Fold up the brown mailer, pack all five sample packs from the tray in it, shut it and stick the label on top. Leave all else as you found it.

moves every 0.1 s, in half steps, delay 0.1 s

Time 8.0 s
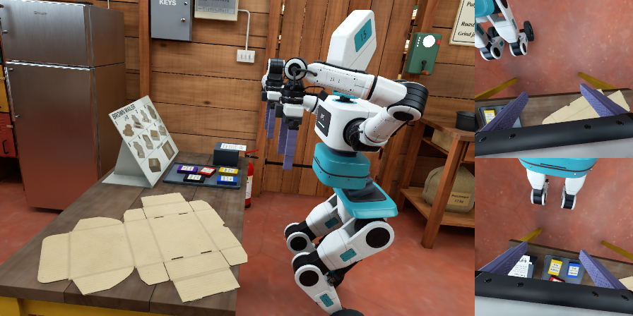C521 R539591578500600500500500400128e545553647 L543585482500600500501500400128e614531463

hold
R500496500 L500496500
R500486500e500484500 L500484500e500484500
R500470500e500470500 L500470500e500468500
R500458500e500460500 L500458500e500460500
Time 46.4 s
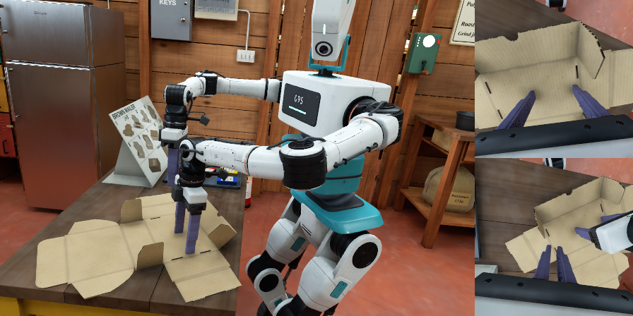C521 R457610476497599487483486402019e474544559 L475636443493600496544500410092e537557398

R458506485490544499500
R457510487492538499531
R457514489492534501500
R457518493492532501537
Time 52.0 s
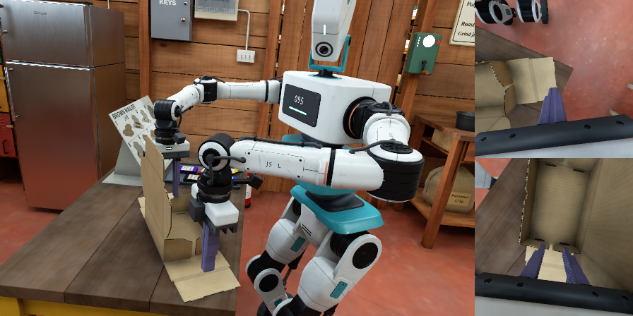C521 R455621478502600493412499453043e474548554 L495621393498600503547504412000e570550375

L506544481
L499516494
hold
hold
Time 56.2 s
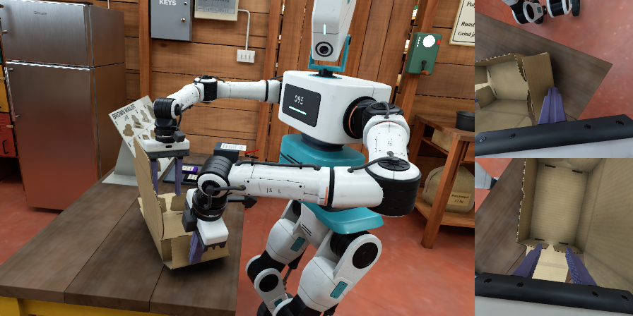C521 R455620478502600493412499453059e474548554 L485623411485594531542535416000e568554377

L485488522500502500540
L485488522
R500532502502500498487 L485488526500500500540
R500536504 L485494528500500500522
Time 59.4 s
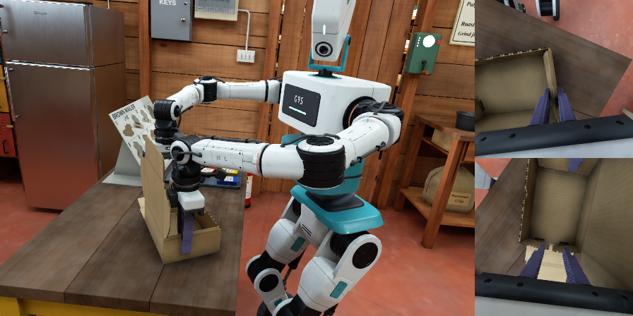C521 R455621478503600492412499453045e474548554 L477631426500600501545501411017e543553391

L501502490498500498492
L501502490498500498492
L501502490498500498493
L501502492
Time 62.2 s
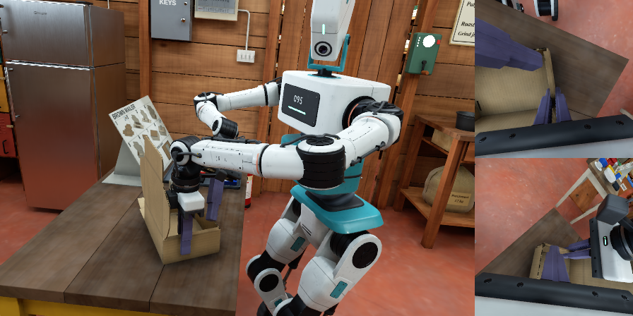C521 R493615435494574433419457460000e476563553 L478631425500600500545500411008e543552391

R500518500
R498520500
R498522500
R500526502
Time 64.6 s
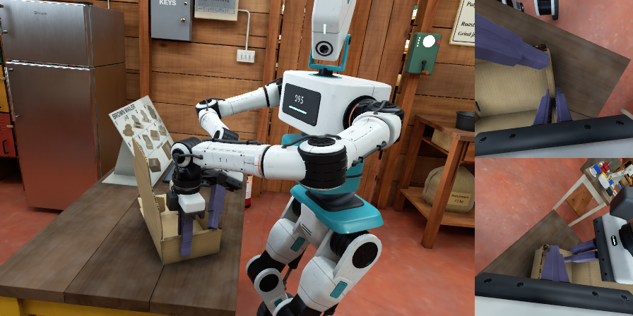C521 R494619434493568427420453463000e478569555 L478632425499600500545500411009e544553391

L500514502500500498508
hold
hold
hold
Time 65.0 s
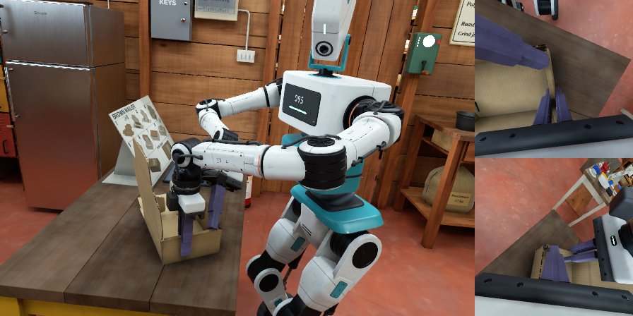C521 R494619434494568427420453463000e478569555 L478632425499600500545500411009e544553391

hold
hold
hold
hold
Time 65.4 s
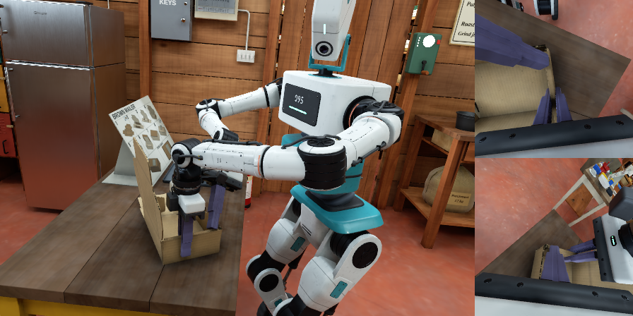C521 R494619435494568427420453463000e478569555 L478632425499600500545500411009e544554391

hold
R497522508 L498508500500500498490
R492482515518502498500e488454486
R472456549526504499500e481428506 L500506500
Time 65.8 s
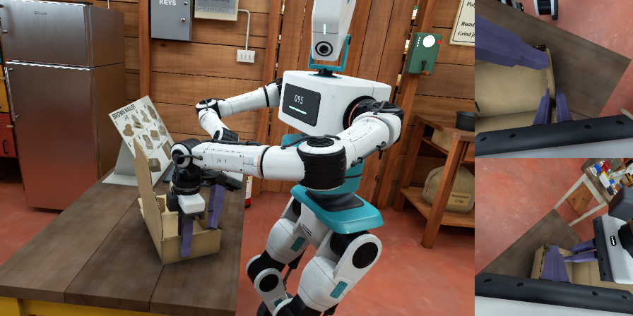C521 R493619436494572431419455461000e477566555 L478633425500600499545499411010e543554391

R450442583534502500500
R436466597542488503500
R430488594546472505500
R429498590547464508500
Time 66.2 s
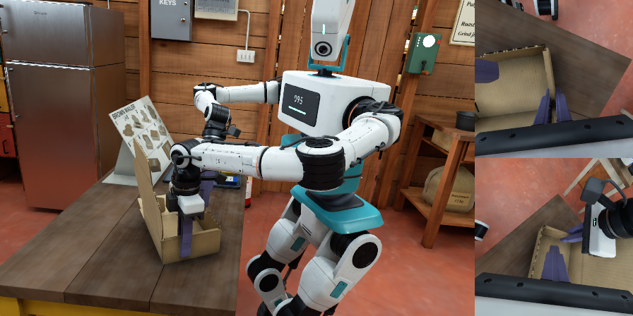C521 R482610453495587451422466447000e474550561 L478633425500600500545500411009e543553391

R429500590547460508500
R426500592547460508500
R426502592545460507500
R431504584537456507500
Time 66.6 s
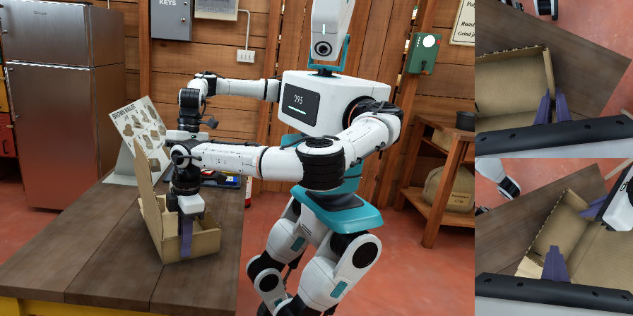C521 R468610470500598479440483422000e474544560 L478633425500600500545500411009e543553391

R437506575526452505500
R442510567512446503500
R444514560502442502500
R447516558500440502500
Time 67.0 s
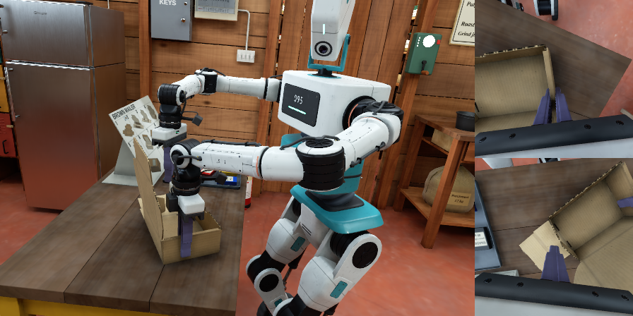C521 R454611487500600498474498404000e474542561 L478633425500600500545500411009e543553391

R449516556500440502500
R451516557500440500500
R451520557500444500500
R455540555500454500500
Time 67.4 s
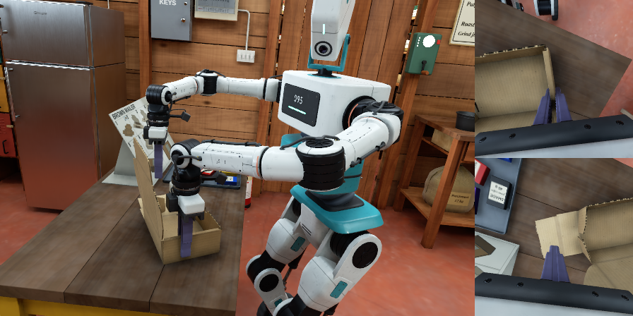C521 R443614500501600497519497402000e474544570 L478633425500600500545500411009e543553391

R459560554502466500500
R471570543502480502500
R482568532
R492544517
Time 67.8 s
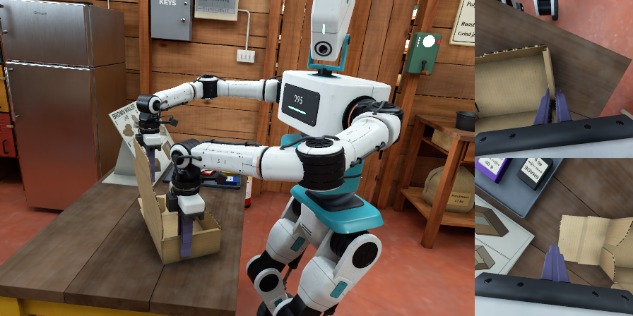C521 R435626511502600497544497410000e475549575 L478633425500600500545500411009e543553391

hold
hold
hold
hold
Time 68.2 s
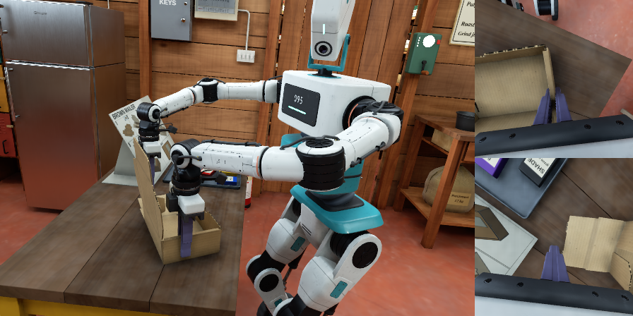C521 R434631513501600498545497411000e475552576 L478633425500600500545500411009e543553391

hold
hold
R500498500
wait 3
R500520496
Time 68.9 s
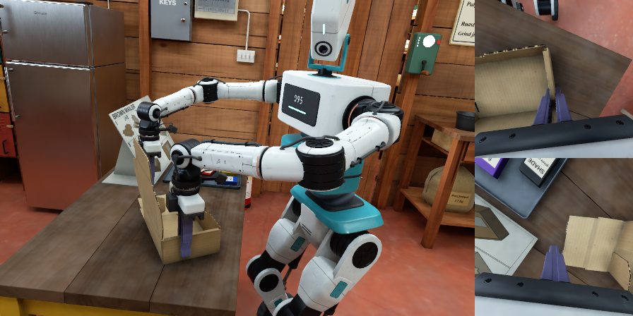C521 R434631513501600498545497410000e475552576 L478633425500600500545500411009e543553391

R501536490
R501532490
R503520488
R508512483
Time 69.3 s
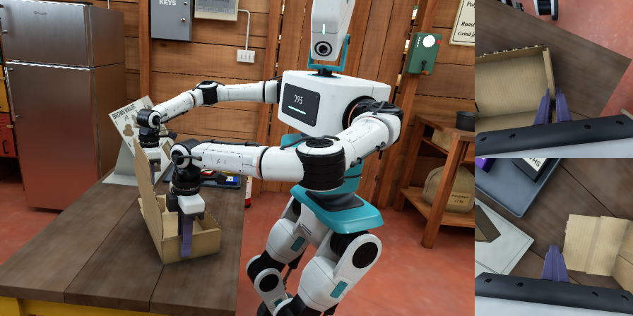C521 R434637512501600498545498410000e475554574 L478633425500600500545500411009e543553391

R513508477
R513506477
R510502483
R508492485495498495500
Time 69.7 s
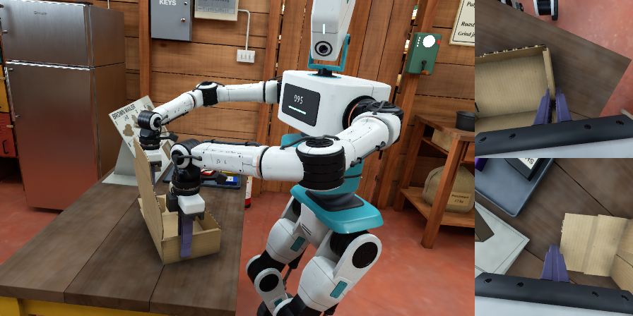C521 R435637510500600499544499410000e475555572 L478633425500600499545499411009e543553391

R508480485493498495500
R508470483491500495500
R511466479489500495500
R513468477487498492500
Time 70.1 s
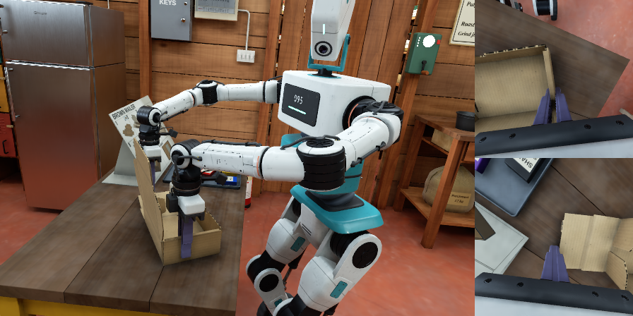C521 R436632508503600494544494410000e475553573 L478633424500600499545499411009e544553391

R515472474485498492500
R516476470479498489500
R518480466473498487500
R521490462471498486500
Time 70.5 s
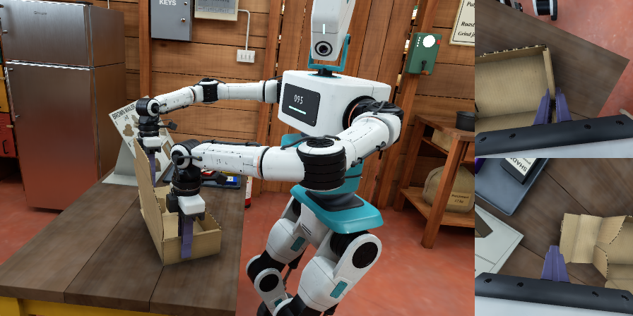C521 R437625504509598481543479412000e476553577 L478633424500600499545499411009e544553391

R523500460473498487500
R525512457479498487500
R526530455487498490500
R516538466e498516482
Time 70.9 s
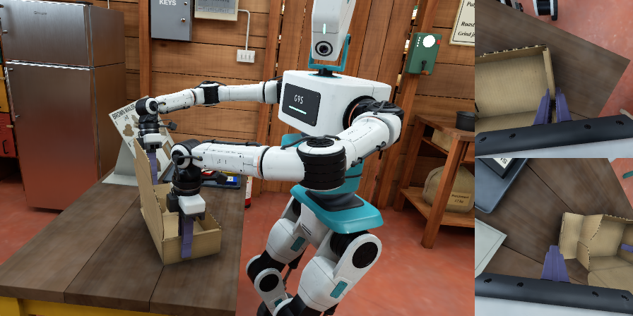C521 R442627496517593467541463417000e476557577 L478633425500600499545499411009e543553391

R508534483
R505534493
R504528497
R505500491
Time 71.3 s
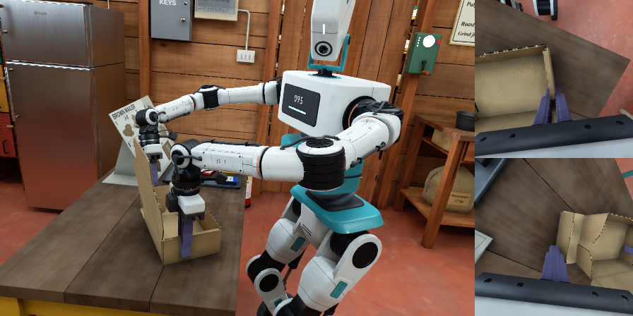C521 R443633495517593467541463417000e476559576 L478633425500600499545499411009e543553391

R508474485
R511460477502498500500
R513460473502498502514
R514466471502500502510
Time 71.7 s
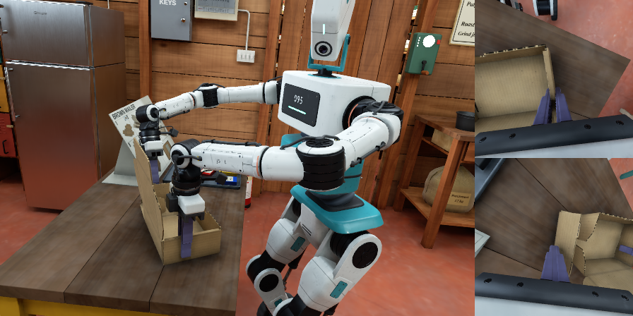C521 R444627492517593468542464416000e476557575 L478633425500600499545499411009e543553391

R513472473502500502530
R513478475
R513484477500500500540
R513486477500500498534
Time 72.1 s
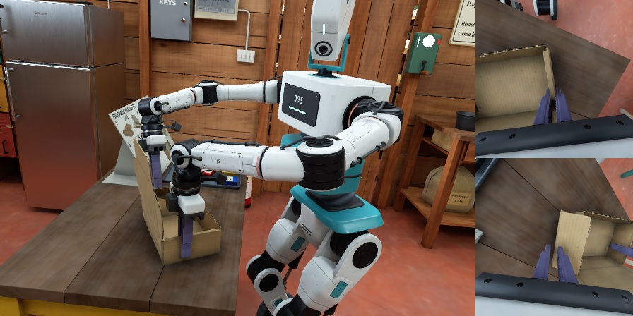C521 R447621486515594469542466416039e475553571 L478633425500600499545499411009e543553391

R513486475500500498526
R514492471
R514498471
R508502485
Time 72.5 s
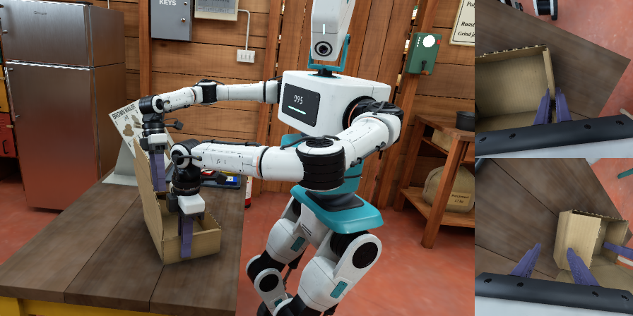C521 R449619481516594469541465416065e474553568 L478633425500600499545499411009e543553391

hold
hold
R503512494494498497495
R506522487486498496484
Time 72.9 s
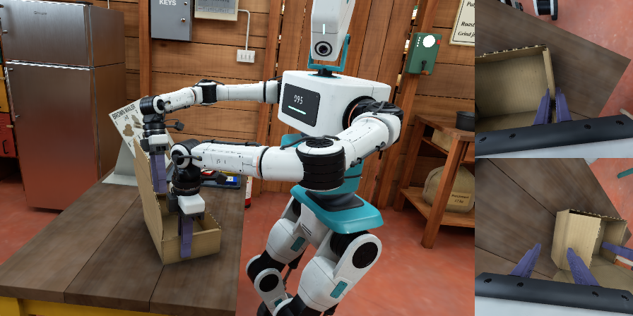C521 R450620480517593468542464417065e474554568 L478633425500600499545499411009e543553391

R511516477488498497500
R513510473496500498480
R515506472500500498500
R513504475504500500500
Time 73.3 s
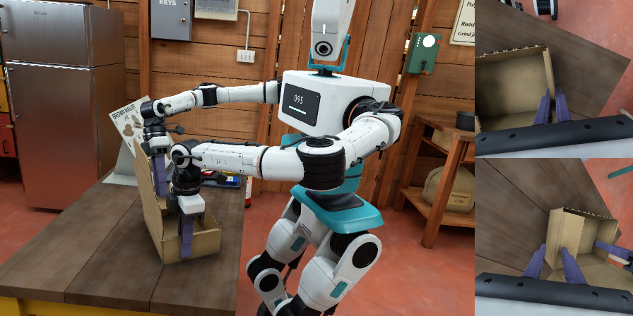C521 R453620474519590462541457419038e475556567 L478633425500600499545499411009e543553391

R510510483519500508500
R505518491534500518500
R500526496540500521500
R498532500538500519495
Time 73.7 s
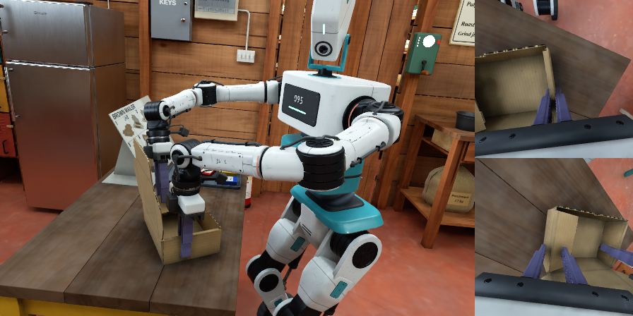C521 R454623472509598481544479413038e474551555 L478633425500600499545499411009e543553391

R498534502532500516500
R498534502527500513500
R498530504515500510505
R498524504505500505490
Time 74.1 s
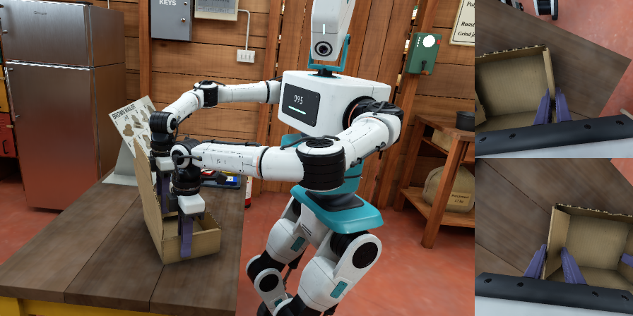C521 R454629472501600500545499411034e476551544 L478633425500600500545500411009e543553391

R495514505500500500486
R493506511500500500467
R490500517
R490496517
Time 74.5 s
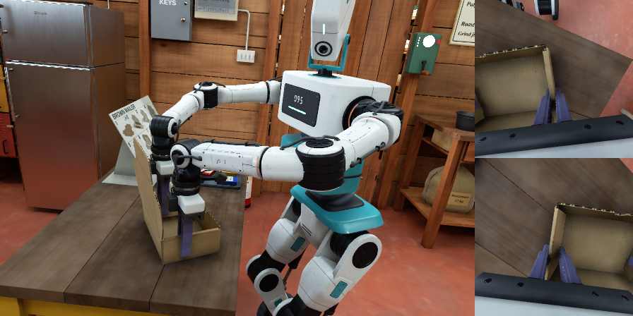C521 R453631473500600500545500411020e476551544 L477633425500600500545500411009e543553391

hold
hold
hold
R498498504
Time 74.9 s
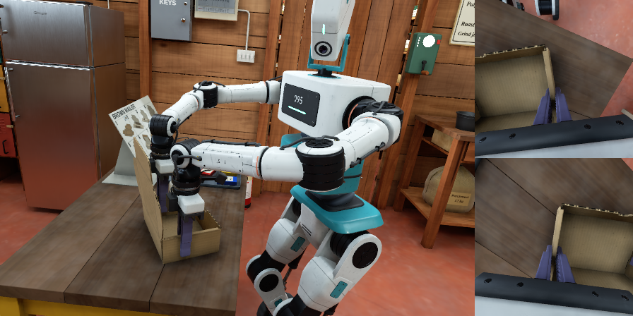C521 R453631475500600500545500411010e476551545 L477633426500600500545501411009e543554391

hold
hold
hold
hold
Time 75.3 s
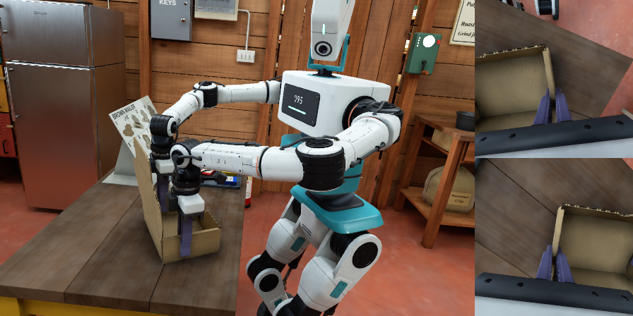C521 R453631475500600500545500411009e476551545 L477633426500600500545501411009e543554391

hold
hold
L500500500500500500500
hold
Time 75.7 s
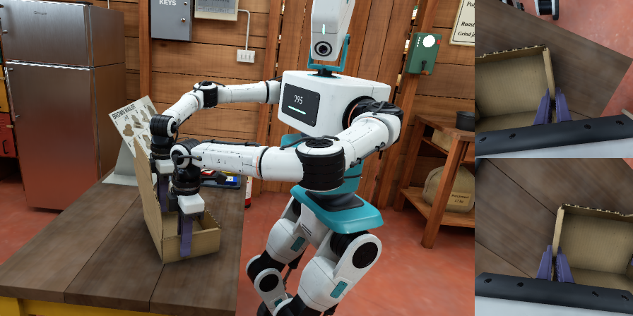C521 R453631475499600500545501411009e476551545 L477633426500600500545501411009e543554391

hold
hold
L500500500
hold
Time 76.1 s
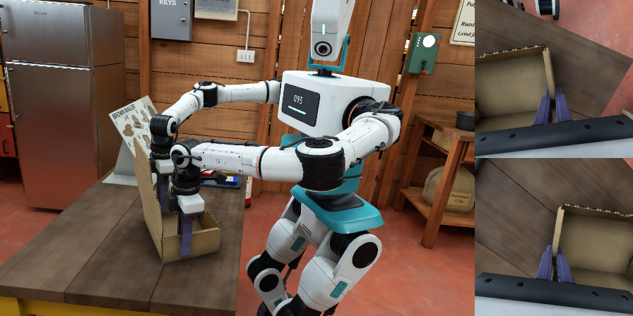C521 R452631475499600501545501411009e476551545 L477633426500600501545501411009e543554391

hold
hold
L500500500500500500517
hold
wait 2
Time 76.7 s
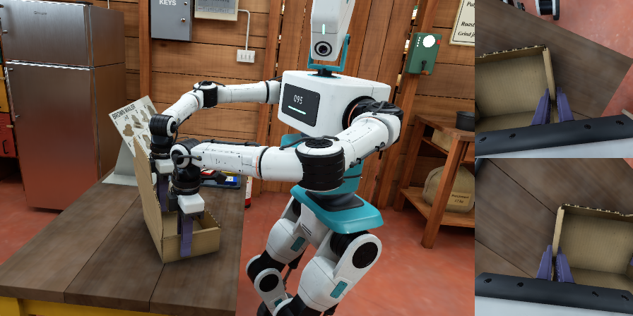C521 R452631475499600501545501411009e476551546 L477633426500600501545501411026e543554391

L500496500
L502458498
L502412498500500500495
L501406522503502512500
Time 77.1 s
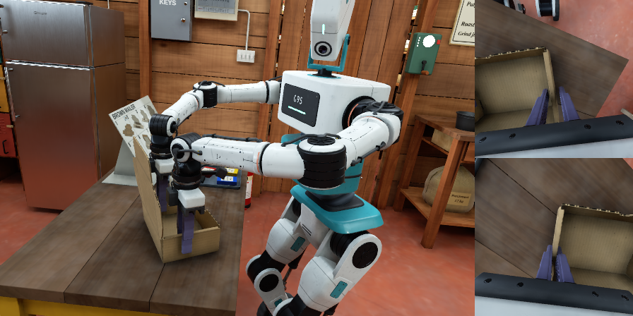C521 R452631475500600500545500411009e476551546 L477626426499600501545501411026e544552391

L499432558509506529487
L498462584511510542500e538496472
L496480602514510550495e537508474
L497488612516510554500
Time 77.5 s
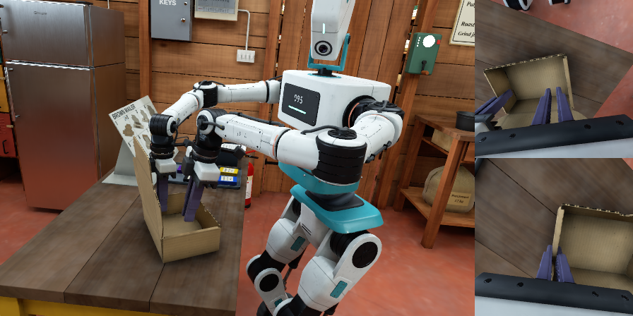C521 R452631475500600500545500411009e476551546 L477613440475597507538517409006e549547386

L498490615518512554494
L494492614516512548500
L487500609513508540500
L476510598509506525500e457544539
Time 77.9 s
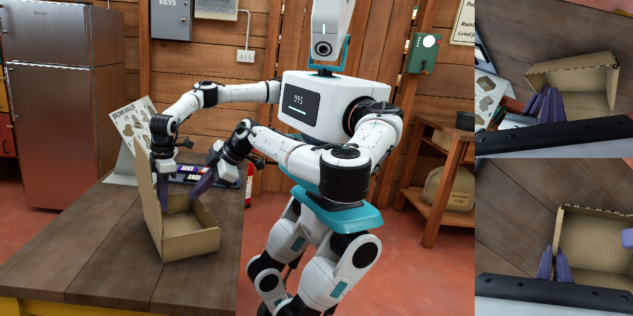C521 R452631475499600500545501411009e476551546 L476611467440577522519540410000e551558386

L470520581e443528552
L473520557
L479516538
L490516519
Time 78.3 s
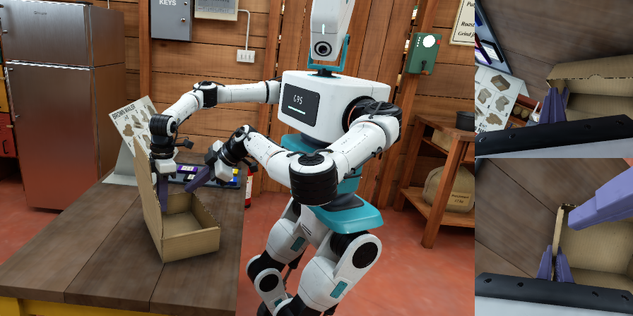C521 R452631475500600500545501411009e476551546 L471615481437574524516543411000e542562394

L498516504
L500518498
L500520498
L500526498
